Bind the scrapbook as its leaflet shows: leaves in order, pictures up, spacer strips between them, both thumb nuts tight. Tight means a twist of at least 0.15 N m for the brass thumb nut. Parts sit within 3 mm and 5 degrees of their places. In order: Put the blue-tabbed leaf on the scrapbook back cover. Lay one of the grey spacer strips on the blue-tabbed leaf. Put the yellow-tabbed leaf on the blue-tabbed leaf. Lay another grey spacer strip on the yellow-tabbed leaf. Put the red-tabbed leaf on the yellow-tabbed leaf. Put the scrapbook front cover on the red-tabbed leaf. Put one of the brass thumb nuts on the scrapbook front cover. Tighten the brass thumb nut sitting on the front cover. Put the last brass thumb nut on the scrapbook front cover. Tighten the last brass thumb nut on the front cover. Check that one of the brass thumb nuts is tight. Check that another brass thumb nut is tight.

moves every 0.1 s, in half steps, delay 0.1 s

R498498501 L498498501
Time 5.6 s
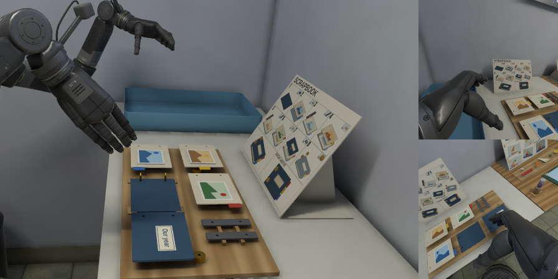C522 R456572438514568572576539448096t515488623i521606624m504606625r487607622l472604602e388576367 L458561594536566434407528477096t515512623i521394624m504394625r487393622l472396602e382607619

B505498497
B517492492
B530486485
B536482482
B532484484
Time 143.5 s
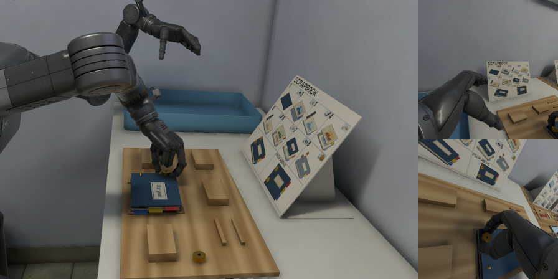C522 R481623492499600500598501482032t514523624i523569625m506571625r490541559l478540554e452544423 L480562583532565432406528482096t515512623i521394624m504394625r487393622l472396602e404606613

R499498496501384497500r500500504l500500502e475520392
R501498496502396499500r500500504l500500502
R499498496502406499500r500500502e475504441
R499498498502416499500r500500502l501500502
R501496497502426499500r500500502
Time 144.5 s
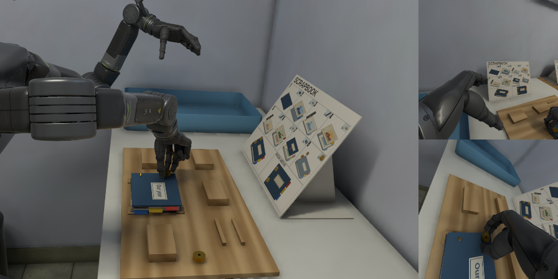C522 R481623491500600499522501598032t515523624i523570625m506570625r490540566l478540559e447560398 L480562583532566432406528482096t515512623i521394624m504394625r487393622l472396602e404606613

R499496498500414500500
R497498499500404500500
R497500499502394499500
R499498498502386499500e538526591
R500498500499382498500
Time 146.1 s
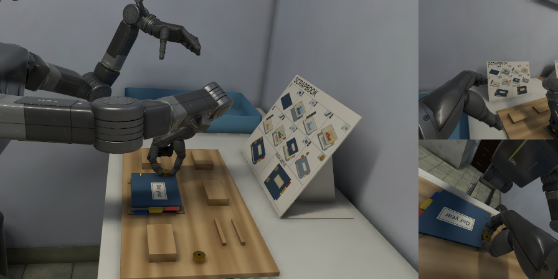C522 R481623491500600500400500507018t515530624i524564625m506564625r490540564l479539558e460572433 L480562583532565432406528482096t515512623i521394624m504394625r487393622l472396602e404606613

R499498496499578498500t500507498r500500497
R497498497500602500500l500500497e484500406
R499496498502614499500t501507498i499495499m500497499r500500497
R499496498502618499500t502508498m500496499l500501498e468486395
R499496498502616499500t502509497i499494498m500495498r500501497l500501498
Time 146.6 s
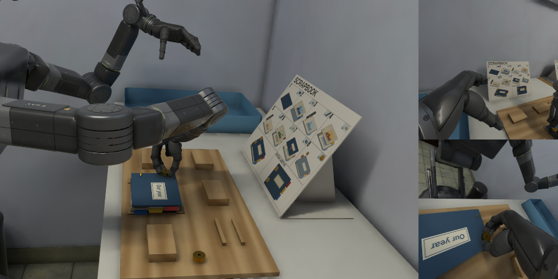C522 R481623491500600499435501576018t514531624i524564625m506564625r491540560l479539554e455571410 L480562583532565432406528482096t515512623i521394624m504394625r487393622l472396602e404606613

R499496498502612499500t502510497i499493498e462464422
R498498501502602499500l500501499e466448446
R498496501502588499500r499501499l500501499
R500496500500578500500t501508498i499495498m500497499e478434486
R500498500500574500500t501506499i499496499m500498500r499501499l500501499
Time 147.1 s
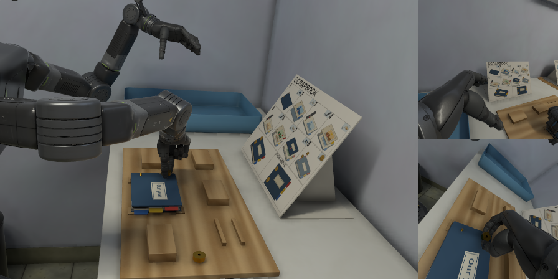C522 R481623491500600499519501598017t515531624i524563625m506563625r490541557l479541552e447559398 L480561583532565432406528482096t515512623i521394624m504394625r487393622l472396602e404606613

R498498501500570500500r500501499e493454509
R498498501500570500500r500502499e500478513
R497498499500574500500
R500498500500580500500t501508498m500498499
R500498500500584500500t502509497i499495498
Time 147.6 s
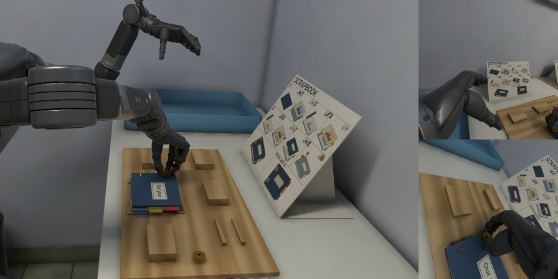C522 R481623491499600499574501567018t515531624i524563625m506563625r490543556l478542551e446551402 L480562583532566432406528482096t515512623i521394624m504394625r487393622l472396602e404606613

R500498500500596500500t501507498i499496499e525486565
R500498500500606500500t502508498i499495499
R500498500500616500500t502510498m500497499e527482603
R500500500500618500500t502511497i499494498
R500500500500618500500e519500610
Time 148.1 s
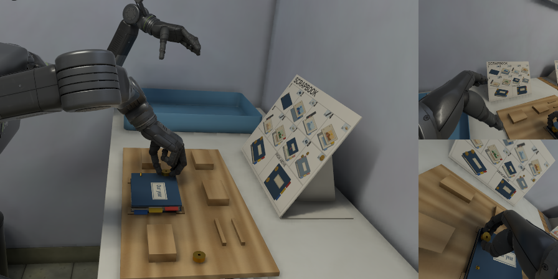C522 R481623492499600500599501483017t514530624i524562625m506563625r490543556l478542551e453548423 L480562583532566432406528482096t515512623i521394624m504394625r487393622l472396602e404606613

R500500500498618501500t503513497i499493498m500495499
R499500498499620503500e511518593
R499500498501618502500
R499500498501604502500e503516563
R499500498499582503500i498494498e494496551
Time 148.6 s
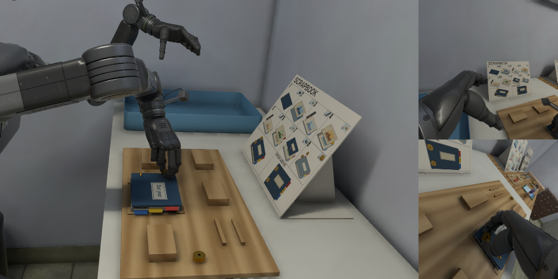C522 R482623492501600501536500407017t514531624i524561625m506563625r490543556l478542551e456551444 L480562583532565432406528482096t515512623i521394624m504394625r487393622l472396602e404606613

R499500498501536502500t502506499i499497499m500498499
R497500499501486502500t500499500i501500500m500501500e493480505
R499500498503440501500i500501500
R499500498502406499500t500498500i500501500m500502500
R497498499500388500500t500498500i500502500m500502500
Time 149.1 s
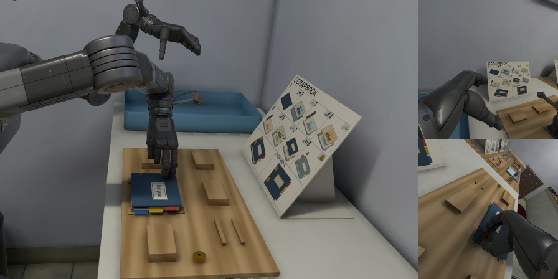C522 R482623492500600500538500408020t514529625i524563625m506564626r490543556l478542551e454546442 L480562583532565432406528482096t515512623i521394624m504394625r487393622l472396602e404606613

R496498499500384500500t500497500i500504500m500503500e489476427
R497498499500384500500t500494500i500507500m500506500r500499502l501498502
R497496497502382499500t500495500r500498506l500498505
R497496497502384499500t501497500r500499504l500499504e481508392
R499498496502384499500t501500500r500499503l500499503
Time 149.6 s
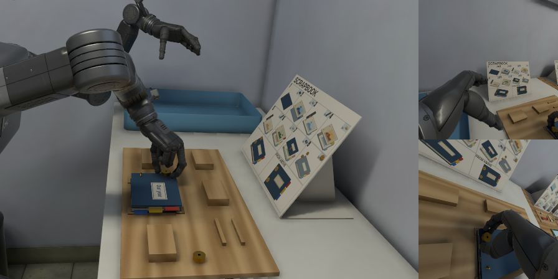C522 R481623492499600500599501487032t514523625i524570625m506570625r490541560l478540554e450544419 L480562583532565432406528482096t515512623i521394624m504394625r487393622l472396602e404606613

R499498496500392500500r500500502l500500502e475518405
R501498496502404499500i499500500e475510428
R499496498502414499500r500500502l501500502e478498455
R499498498502422499500r500500502l501500502
R501498497500430500500r500500502
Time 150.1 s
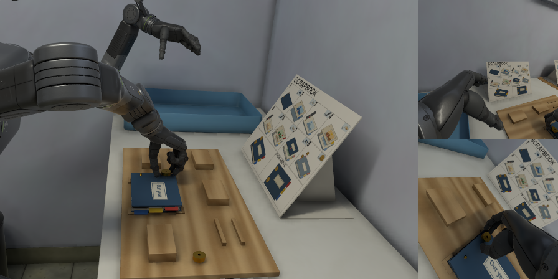C522 R481623492500600499573501568033t515523625i523570625m506571625r490541563l479539557e445546403 L480562583532565432406528482096t515512623i521394624m504394625r487393622l472396602e404606613

R503498497500434500500r500500502l500500502e505548473
R501496497502434499500e514582474
R501498496502428499500r500499501e517602477
R499500496502424499500r500499501
R499498496500418500500
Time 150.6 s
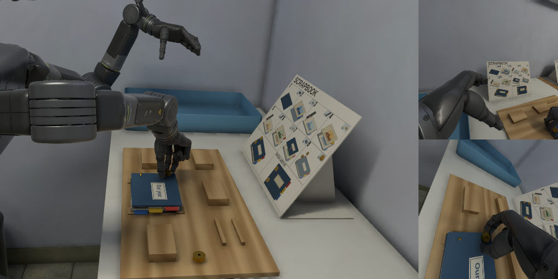C522 R481623491500600499520501598033t515523625i523570625m506571625r490540565l478539560e447563398 L480562583532566432406528482096t515512623i521394624m504394625r487393622l472396602e404606613

R497498499499406498500
R498498501501396497500
R498500501502388499500e538530584
R499500498500384500500
R499498498499382498500e533506611
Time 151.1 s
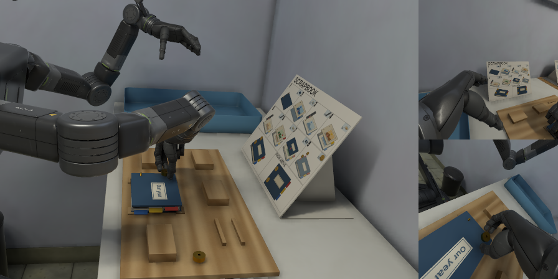C522 R481623491500600500437500578033t515523625i523570625m506571625r490540566l479539560e456573415 L480562583532566432406528482096t515512623i521394624m504394625r487393622l472396602e404606613

R497498499499386498500t500504500i500498500m501497500
R497498499499404498500t500506500i500492500m501491500
R499498498497430499500i500495500m500495500e508494571
R501498496497462499500t500505500i500495500m500494500
Rt500505500i500496500m500496500
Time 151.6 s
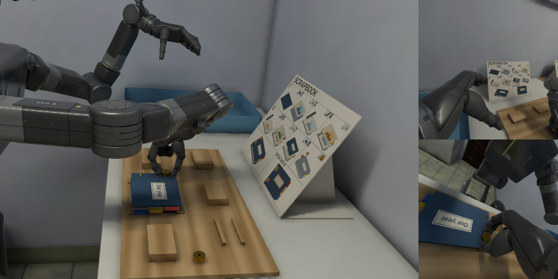C522 R481623491500600500400500508022t515528625i523565625m506564626r490540566l479539560e460573434 L480562583532565432406528482096t515512623i521394624m504394625r487393622l472396602e404606613

Rt500503499i500499500m500498499
Rt501507498i500497499m500496498r500501498l500500498
Rt501512496i499495498m499494497r500500497l501500497
R499498498500512500500r500500497
R497498499500534500500t501513496i499493498m500492497r500500497l501501497
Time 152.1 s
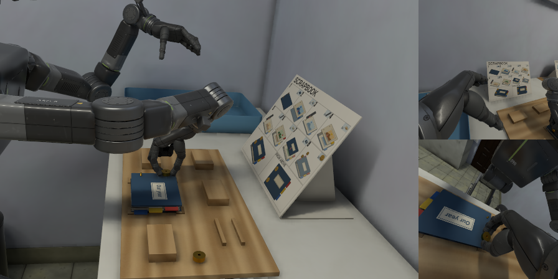C522 R482623491500600500400500508018t515531624i523563625m506563625r490540563l479539557e460573434 L480562583532565432406528482096t515512623i521394624m504394625r487393622l472396602e404606613

R497498499499564498500t501510498i499494499m500493498r500500497e494500445
R497498497499592498500t501508498i500495499m500494498r500500497l500500498
R499496496502610499500r500500497l500500498e479496397
R499498496502618499500t501510497l500500498
R499498498502618499500t501512497m500493498r500501497l500501498e466484402
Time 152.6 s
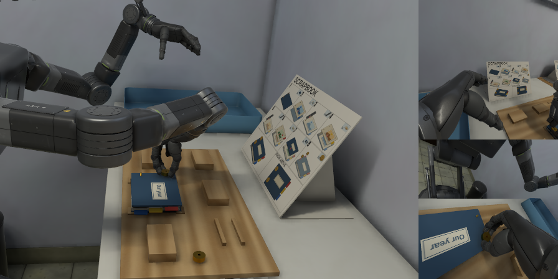C522 R481623491501600499437501577018t515530624i524562625m506563625r490540559l479540554e455572412 L480562583532565432406528482096t515512623i521394624m504394625r487393622l472396602e404606613

R499498498502616499500t501513496i498494498m500492497l500501498
R499496498502606499500e465454436
R497498499502592499500t501511497i499495498m499493497r499501499l500501499
R500498500500580500500t502512496i499494498l500501499e478440480
R500498500501576502500t501509498i499496499m499494498r499501499
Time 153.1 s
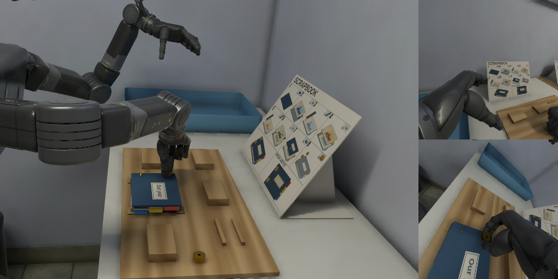C522 R481623491500600499520501598017t515530624i524562625m506563625r490542557l478542551e447561398 L480562583532565432406528482096t515512623i521394624m504394625r487393622l472396602e404606613

R498496501502572499500m500495498r500502499
R497498499500570500500e497464510
R497498499500570500500e505486515
R500498500500578500500
R500498500500586500500
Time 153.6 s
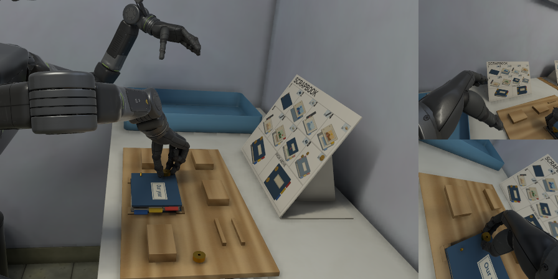C522 R481623491499600499575501566018t515530624i523562625m506563625r490543556l478542551e447554401 L480562583532566432406528482096t515512623i521394624m504394625r487393622l472396602e405607613

R500498500500594500500t502511497m500494498
R500498500500606500500t502510497e530482585
R500498500500616500500t502511497
R500500500500620500500t502513497i499495499m499494498e527486609
R500500500500620500500t502514496
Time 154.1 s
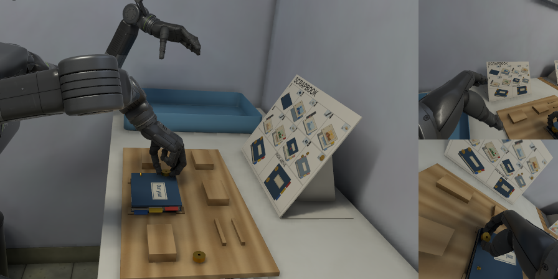C522 R481623492499600500598501478018t515530624i523562625m507562625r490543556l478542551e454550421 L480562583532565432406528482096t515512623i521394624m504394625r487393622l472396602e404606613

R500500500500618500500e517508598
R499500498501618502500
R499500498499618503500e507518582
R499500498499610503500e497496575
R497500499501590502500e494490561
